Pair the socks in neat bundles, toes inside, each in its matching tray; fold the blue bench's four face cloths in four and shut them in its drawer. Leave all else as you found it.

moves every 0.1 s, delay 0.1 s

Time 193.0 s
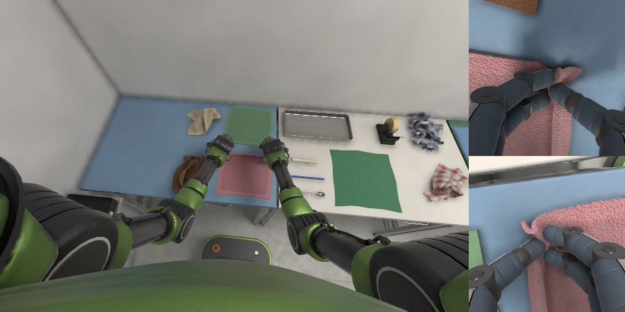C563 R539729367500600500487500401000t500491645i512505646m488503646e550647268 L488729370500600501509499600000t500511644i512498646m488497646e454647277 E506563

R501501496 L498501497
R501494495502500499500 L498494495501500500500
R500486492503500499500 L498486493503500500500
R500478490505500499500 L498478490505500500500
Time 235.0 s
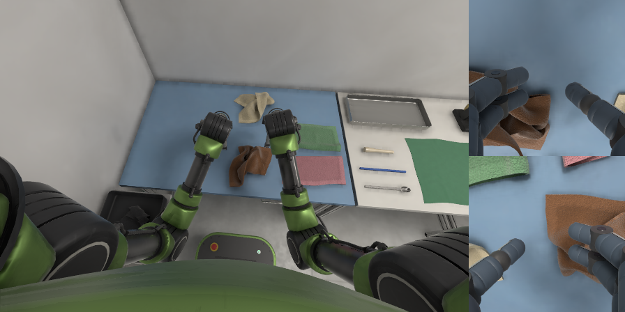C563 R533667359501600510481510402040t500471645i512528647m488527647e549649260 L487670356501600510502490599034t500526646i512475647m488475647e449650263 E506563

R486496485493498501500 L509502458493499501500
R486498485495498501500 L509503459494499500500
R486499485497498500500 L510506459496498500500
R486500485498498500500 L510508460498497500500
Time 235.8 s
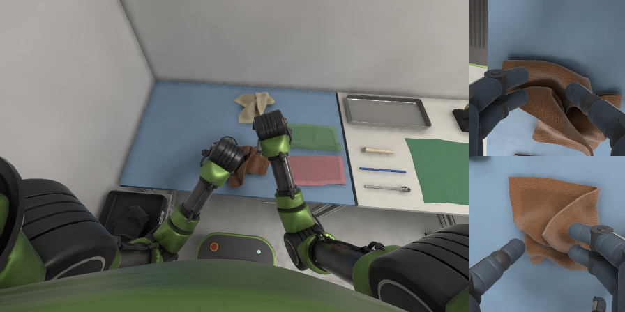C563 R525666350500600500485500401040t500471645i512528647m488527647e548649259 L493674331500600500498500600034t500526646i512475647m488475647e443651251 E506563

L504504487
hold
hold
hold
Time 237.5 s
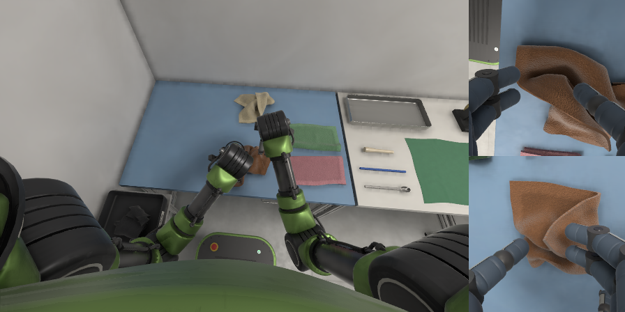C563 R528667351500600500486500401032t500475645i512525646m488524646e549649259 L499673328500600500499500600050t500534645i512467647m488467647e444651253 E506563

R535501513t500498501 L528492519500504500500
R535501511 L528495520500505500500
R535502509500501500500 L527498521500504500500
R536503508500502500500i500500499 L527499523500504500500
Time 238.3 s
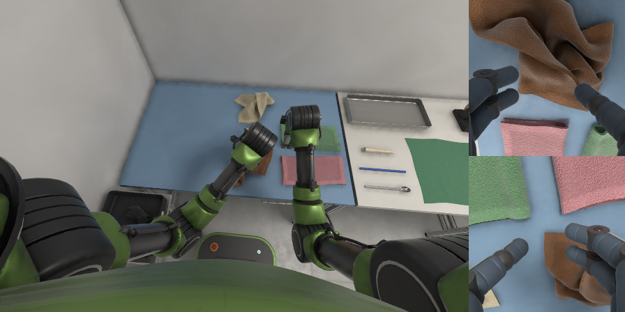C563 R551669358500600500485500401034t500474646i512525646m488525646e553648262 L517670342500600500508500600051t500535645i512466647m488466647e460648269 E506563

R513503500500501499500 L509501508
R506501499 L504500504
hold
L499499500500500500500
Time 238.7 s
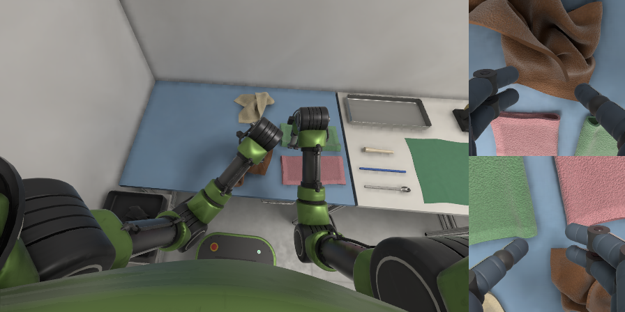C563 R557671359500600500483500401034t500474646i512525646m488525646e554649261 L521671346500600500510500599051t500535645i512466647m488466647e463647272 E506563

hold
R499499499
hold
hold
R498499499 L499500499
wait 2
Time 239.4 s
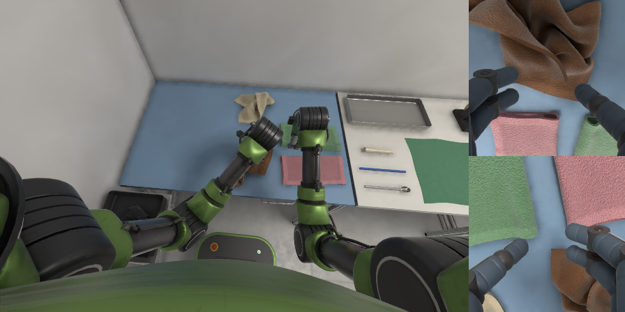C563 R557671359500600500483500401034t500474646i512525646m488525646e554649262 L521670346500600500510500599051t500535645i512466647m488466647e463647272 E506563

hold
L499510499
L499519499
L498525499
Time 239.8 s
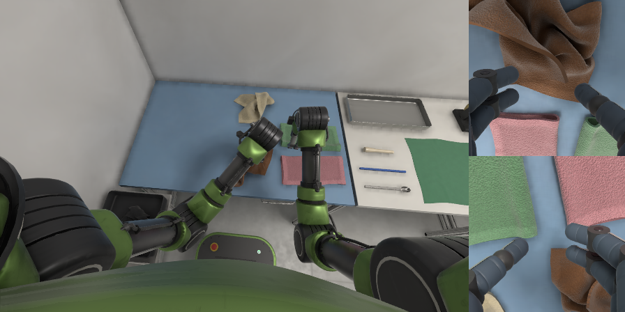C563 R556671359500600500483500401034t500474646i512525646m488525646e554649262 L521672346500600500510500599051t500535645i512466647m488466647e463647272 E506563

L499523500
L499519500
L499514499
L499510499
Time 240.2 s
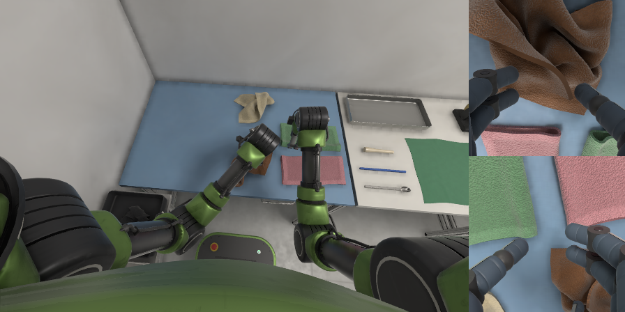C563 R557671359500600500483500401034t500474646i512525646m488525646e554649262 L521680346500600500510500599051t500535645i512466647m488466647e461648270 E506563

L499507499
hold
hold
hold
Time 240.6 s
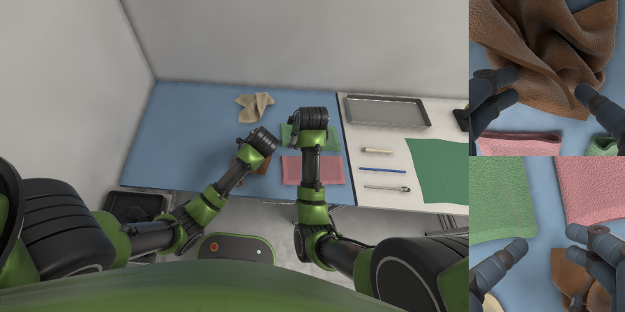C563 R557671359500600500483500401034t500474646i512525646m488525646e554649262 L521682346500600500510500599051t500535645i512466647m488466647e460648269 E506563

hold
L500500500t500495500i500505500m500505500
L499500501
L499500502t500495500i500505500m500505500
Lt500495500i500505500m500505500
L499500502t500495500i500506500m500505500
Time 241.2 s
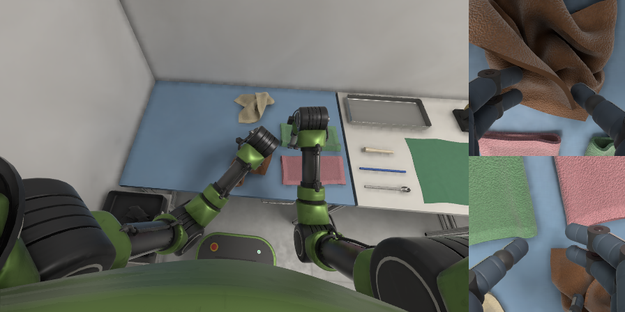C563 R557671359500600500483500401034t500474646i512525646m488525646e554649262 L521682347500600500510500599043t500530646i512470647m488471647e460648270 E506563

L498500502t500495500i500506500m500505500
Lt500495500i500506500m500505500
L499499500t500495500i500506500m500505500
Lt500495500i500506500m500505500
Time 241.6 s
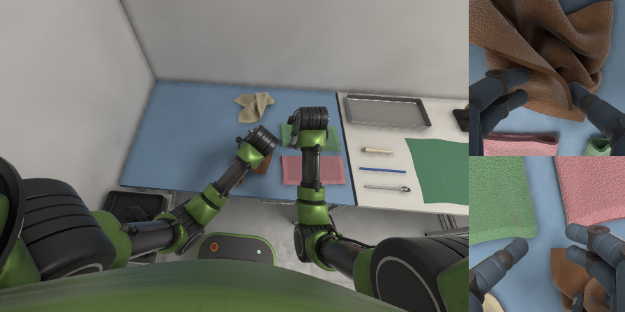C563 R557671359500600500483500401034t500474646i512525646m488525646e554649262 L521682348500600500510500599031t500525646i512476647m488476647e460648270 E506563

Lt500495500i500506500m500505500
Lt500495500i500506500m500505500
Lt500495500i500506500m500505500
Lt500495500i500506500m500505500
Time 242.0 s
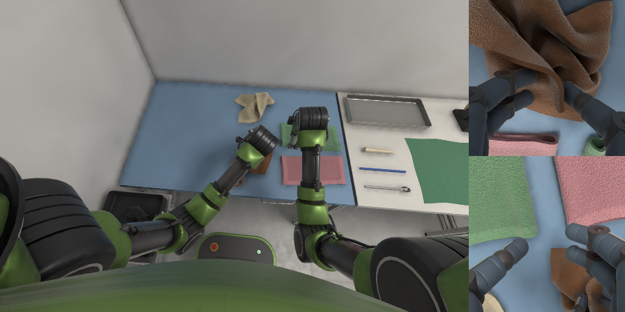C563 R557671359500600500483500401034t500474646i512525646m488525646e554649262 L521682348500600500510500599019t500519646i512483647m488482647e460648270 E506563

Lt500495500i500506500m500505500
Lt500495500i500506500m500505500
Lt500495500i500506500m500505500
Lt500495500i500506500m500505500
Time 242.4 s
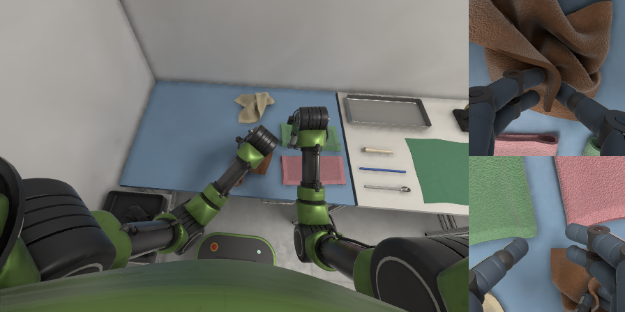C563 R557671359500600500483500401034t500474646i512525646m488525646e554649262 L521682348500600500510500599007t500513646i512490647m488487647e460648270 E506563

Lt500495500i500506499m500505500
Lt500495500i500507499m500506500
Lt500494500m500506500
Lt500495499m500506499
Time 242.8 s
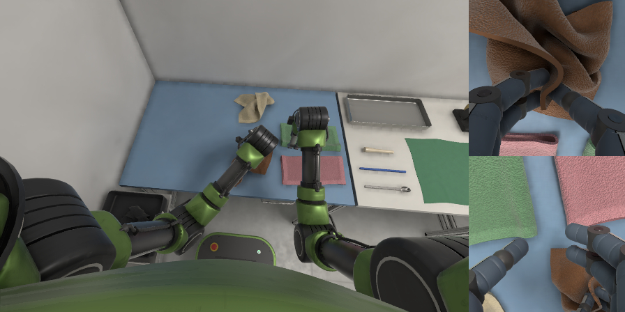C563 R557671359500600500483500401034t500474646i512525646m488525646e554649262 L521682348500600500510500599000t500509646i512494648m488492647e460648270 E506563

Lt500496498i500505498m500503499
Lt500484492i500515493m500513494
Lt500473484i500523488m500521489
Lt500466477i500529483m500527484
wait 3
R497499499 L496493494
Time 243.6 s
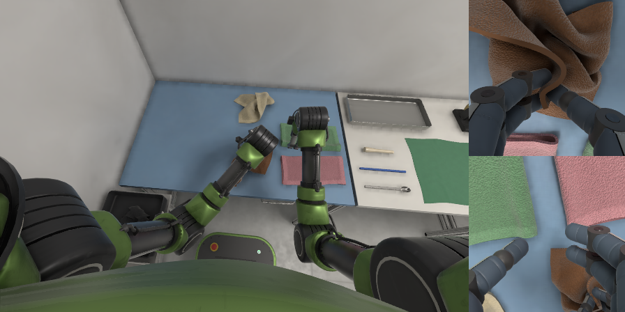C563 R557671359500600500483500401034t500474646i512525646m488525646e554649262 L521682348500600500510500599000t500506646i512496648m488497646e460648270 E506563

R494499498 L493487489
R490499497 L491484484
R488499497 L489484483
R486499496 L488488482
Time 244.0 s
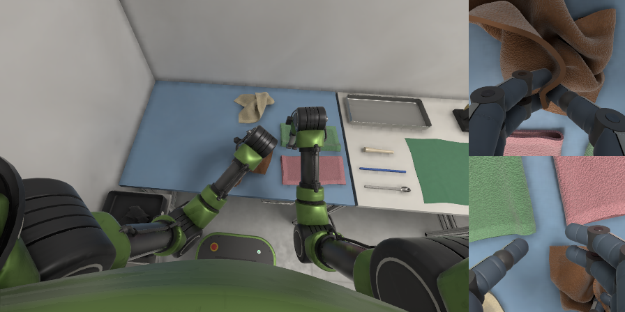C563 R555671358500600500483500401034t500474646i512525646m488525646e553649261 L519679345500600500510500599000t500506646i512496648m488497646e459648268 E506563

R486499496 L486490482500499500500
R484500496 L485493481
R483501495500499500500 L484494480
R481502495 L482495480500499500500
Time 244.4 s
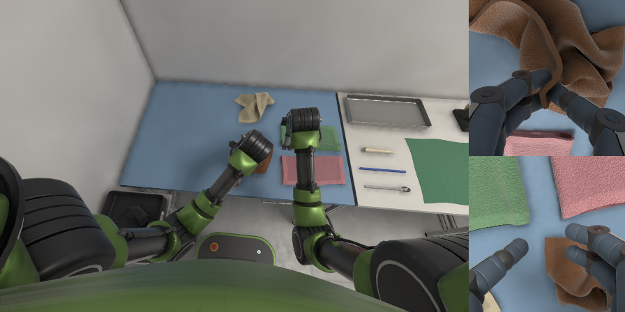C563 R550671357501600500483500401034t500474646i512525646m488525646e553649261 L514676339500600500509500600000t500506646i512496648m488497646e455649264 E506563

R479503494500498500500 L481496480500498500500
R477505493 L479497479
R475506493 L480498480
R473507492500499501500 L485499485
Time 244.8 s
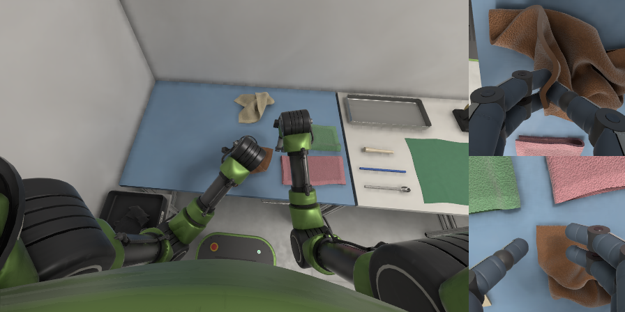C563 R543672356501600500485500401034t500474646i512525646m488525646e552649259 L508675333501600500508499600000t500506646i512496648m488497646e450650259 E506563

R474507492500498500500 L491499492
R481505494
R489503497
hold
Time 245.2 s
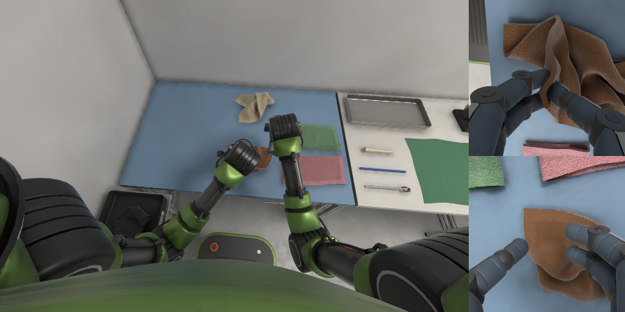C563 R536674354501600500487500401034t500474646i512525646m488525646e551649258 L505674330501600500507500600000t500506646i512496648m488497646e447651256 E506563

R499500499
hold
L500499498500499500500
hold
R500499499
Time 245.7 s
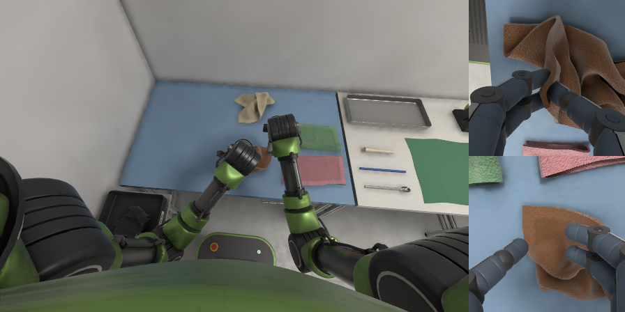C563 R535674354501600500487500401034t500474646i512525646m488525646e550649257 L505674330500600500507500600000t500506646i512496648m488497646e447651256 E506563

hold
L500500500
hold
hold
R501499499
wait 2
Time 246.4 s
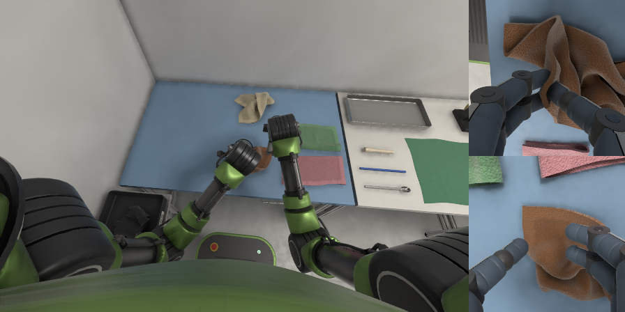C563 R535674354501600500487500401034t500474646i512525646m488525646e550649257 L505674330500600500506500600000t500506646i512496648m488497646e447651256 E506563

R500500499
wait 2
R499511499t500498500i500502500m500502500
R498521498500499500500
R497529498500498500500
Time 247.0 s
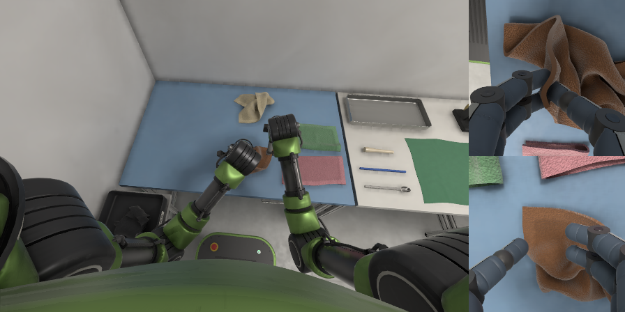C563 R535675354501600500487500401034t500474646i512525646m488525646e550649257 L505674330500600500506500600000t500506646i512496648m488497646e447651256 E506563

R497530498
R497526498501498501500
R498522498
R499518498500499500500
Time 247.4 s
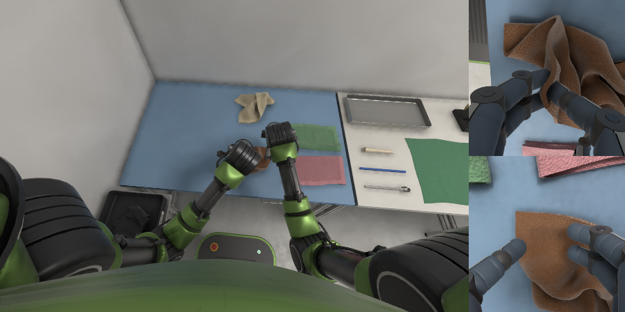C563 R535684353500600500489500401038t500472646i512527646m488527646e551650254 L505674330500600500506500600000t500506646i512496648m488497646e447651256 E506563

R500515499500499500500
R500512499
R500510499
R500507499
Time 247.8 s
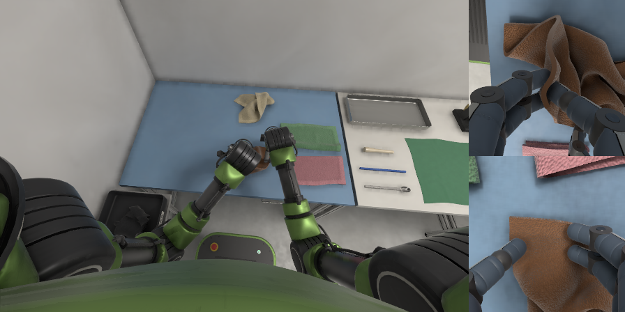C563 R534690353500600500490500401038t500472646i512527646m488527646e551650253 L505674330500600500506500600000t500506646i512496648m488497646e447651256 E506563

R500505499
R500503499
hold
Ri500500501
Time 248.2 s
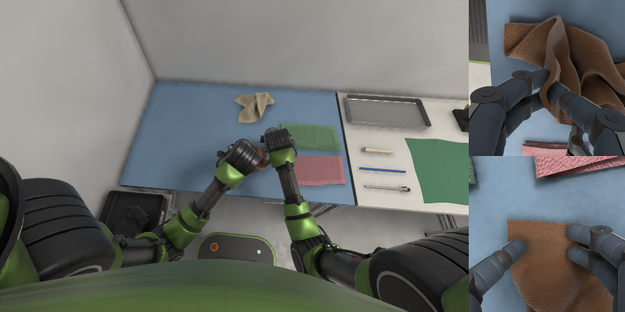C563 R534692353500600500490500401038t500472646i512527646m488527646e552650253 L505674330500600500506500600000t500506646i512496648m488497646e447651256 E506563

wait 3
Rt500505500i500495500m500496500
hold
Rt500505500i500495500
Rt500505500i500495500m500496500
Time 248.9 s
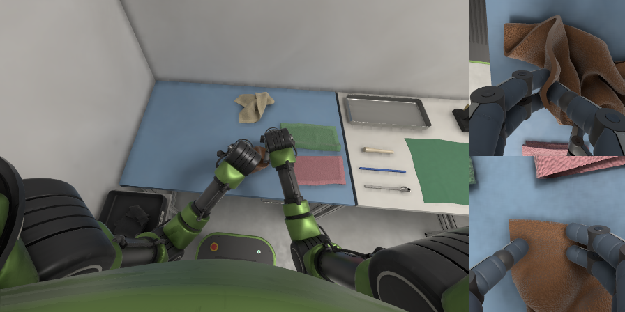C563 R534692353500600500490500401033t500475646i512525647m488525646e552650253 L505674330500600500506500600000t500506646i512496648m488497646e447651256 E506563

Rt500505500i500495500
Rt500505500i500495500m500496501
Rt500505500i500496500m500496501
Rt500505500i500496500
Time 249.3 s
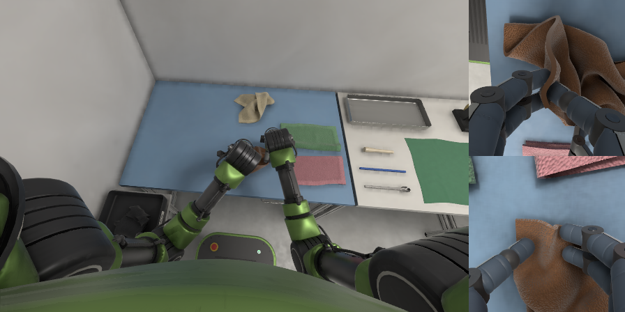C563 R534692353500600500490500401023t500481645i512520646m488521646e552650253 L505674330500600500506500600000t500506646i512496648m488497646e447651256 E506563

Rt500505500i500496500m500495500
Rt500505500i500496500m500495500
Rt500505500i500496500m500495500
Rt500504500i500496500m500496500
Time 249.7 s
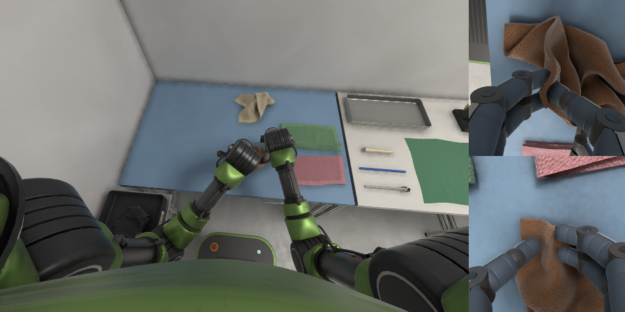C563 R534692353500600500490500401013t500486645i512515646m488516646e552650253 L505674330500600500506500600000t500506646i512496648m488497646e447651256 E506563

Rt500504500i500496500m500496500
Rt500504500i500496500m500496500
Rt500505500i500496500m500496500
Rt500505500i500496500m500496500
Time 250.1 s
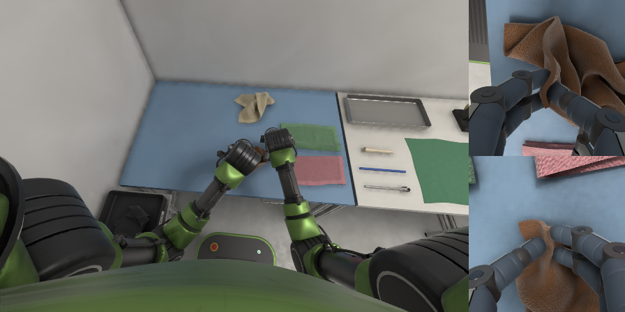C563 R534692354500600500490500401004t500491646i512511646m488512646e552650253 L505674330500600500506500600000t500506646i512496648m488497646e447651256 E506563

Rt500500499i500495500m500495500
Rt500500499i500495500
Ri500494500m500494500
Ri500494500m500499500
Rt500501500i500494500
Rt500513494i500490495m500490495
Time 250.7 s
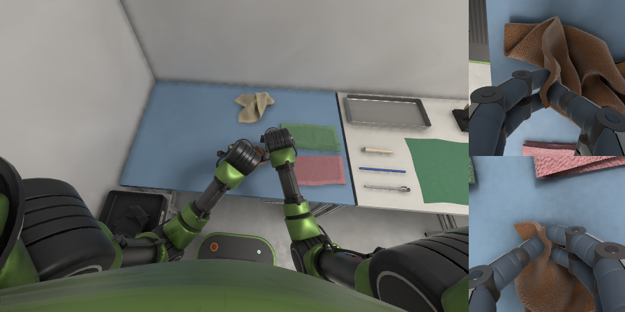C563 R534691354500600500490500401002t500489646i512507648m488509647e552650253 L505674330500600500506500600000t500506646i512496648m488497646e447651256 E506563

Rt500524487i500482490m500481491
Rt500532479i500475485m500474486
Ri500476486
hold
hold
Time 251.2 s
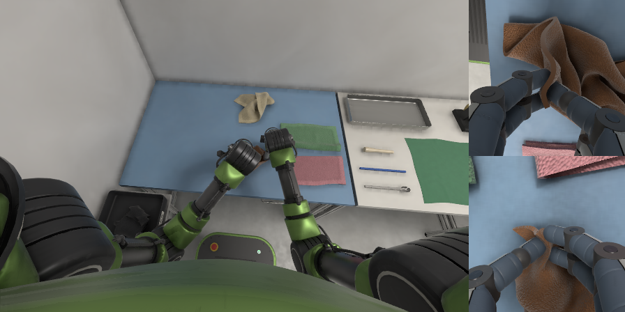C563 R534692353500600500490500401000t500491645i512505646m488507646e552650253 L505674330500600500506500600000t500506646i512496648m488497646e447651256 E506563

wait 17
R500495499500503500500 L498495501
R499489499500507500500 L495491504
R499482500500509500500t500530481 L493488507
R499479501500510500500 L491487509
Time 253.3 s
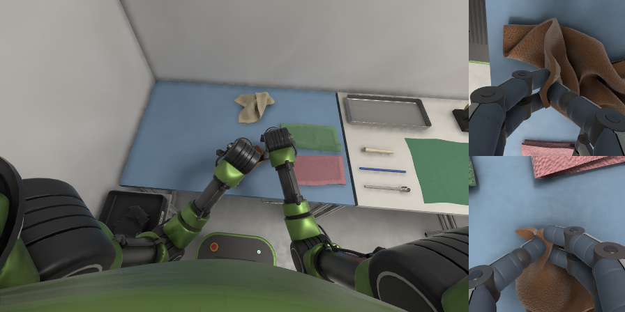C563 R534690353500600500486500401000t500491645i512506646m488507646e551650253 L504673331500600500506500600000t500506645i512496648m488497646e447651256 E506563

R499477501500510500500 L490487511
R499478500500511500500 L489487513
R499478501501514500500 L488487514501499500500
R498477503503517500500 L486487516503497500500
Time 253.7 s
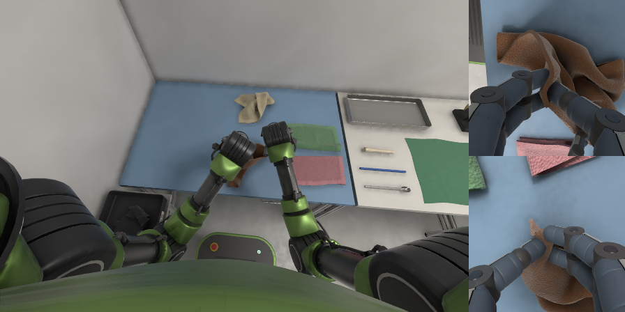C563 R534683354500600500474500403000t500491645i512505646m488507646e551650255 L501669335501600500506500600000t500506645i512496648m488497646e449650258 E506563

R496477505504520500500 L483487518504496500500
R494477507505521500500 L481487521505496500500
R492477509505522501500 L480488524505496499500
R492478510505522501500 L480489525505496499500
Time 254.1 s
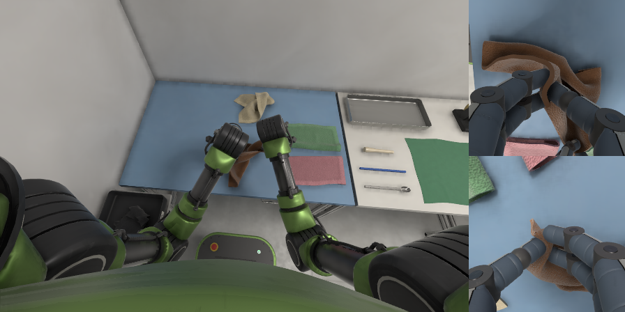C563 R533676356500600505454504411000t500491645i512505646m488507646e549649259 L496665341501600504502496600000t500506645i512496648m488497646e449650260 E506563

R491479511504521501500 L480490526505495500500
R492480511504521500500 L480491526505495500500
R491482511504520501500 L481492527505496500500
R492483511504519501500 L482493527504497499500
